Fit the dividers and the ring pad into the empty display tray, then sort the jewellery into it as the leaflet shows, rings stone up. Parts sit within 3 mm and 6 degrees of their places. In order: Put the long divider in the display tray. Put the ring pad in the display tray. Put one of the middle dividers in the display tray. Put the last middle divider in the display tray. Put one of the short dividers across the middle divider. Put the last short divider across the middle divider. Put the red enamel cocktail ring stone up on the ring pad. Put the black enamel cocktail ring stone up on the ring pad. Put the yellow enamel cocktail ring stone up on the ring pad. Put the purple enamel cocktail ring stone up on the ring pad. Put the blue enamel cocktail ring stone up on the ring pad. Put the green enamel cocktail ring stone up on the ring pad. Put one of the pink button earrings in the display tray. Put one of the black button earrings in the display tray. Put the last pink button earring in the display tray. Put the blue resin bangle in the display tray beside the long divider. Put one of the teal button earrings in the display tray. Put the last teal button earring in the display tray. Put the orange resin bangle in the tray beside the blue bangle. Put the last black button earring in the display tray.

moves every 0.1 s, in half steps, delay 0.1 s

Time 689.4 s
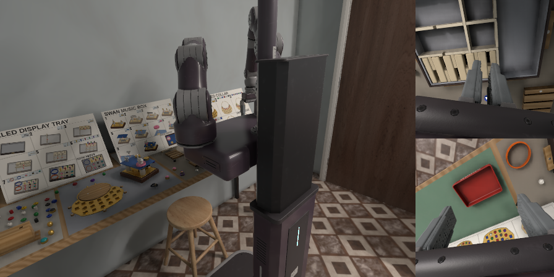C521 R556582540500600500407500464094e558465503 L483607510500600500403500476016e484492471

L405496540502574501500
L405496538501572503500
L405496538501572503500
L405496538500572500500
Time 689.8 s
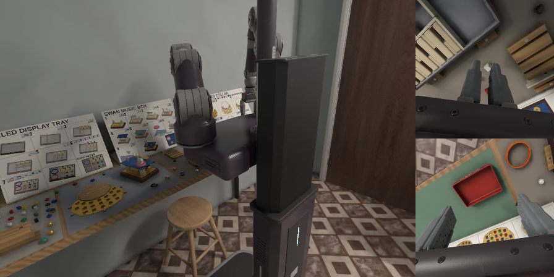C521 R556582540500600500407500464094e558465503 L463606519500600501405500530016e472497474

L405498538500572500500
L408500537502570501500
L425510528502556501500
L447520520501540503500
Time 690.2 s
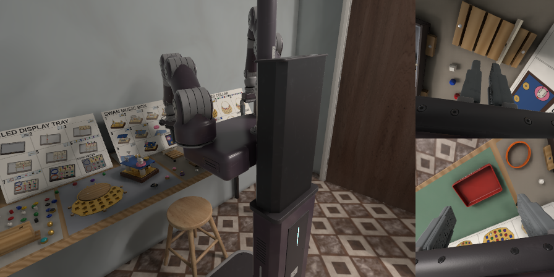C521 R556582540500600500407500464094e558465503 L444607527501600500430501572016e462506476

L473524510501522503500
L491524503
L498514499
L499504497502500501500
